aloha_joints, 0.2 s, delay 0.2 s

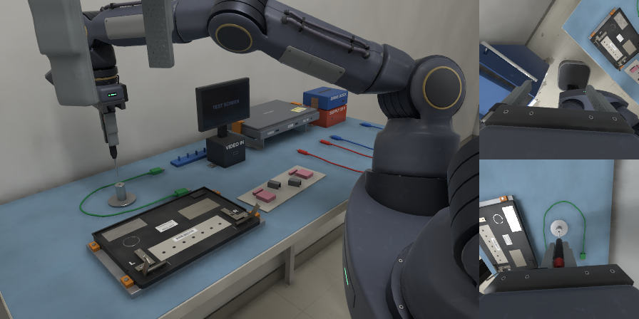R joints -21 73 -66 37 42 86 120, 669 -182 156, 0 1 -100, 75 -66 0, 15. L joints -8 0 5 90 -20 95 12, 366 256 391, 0 0 -100, 0 -100 0, 110. Torso joints 570. Base. Camera 230 501 435, 20 -89 -40, -98 -21 -2
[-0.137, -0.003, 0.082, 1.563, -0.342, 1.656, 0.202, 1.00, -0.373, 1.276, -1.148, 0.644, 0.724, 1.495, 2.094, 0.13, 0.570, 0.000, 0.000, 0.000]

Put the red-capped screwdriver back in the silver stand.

[-0.137, -0.003, 0.083, 1.560, -0.342, 1.659, 0.202, 1.00, -0.380, 1.303, -1.174, 0.676, 0.762, 1.464, 2.075, 0.00, 0.569, 0.000, 0.000, 0.000]
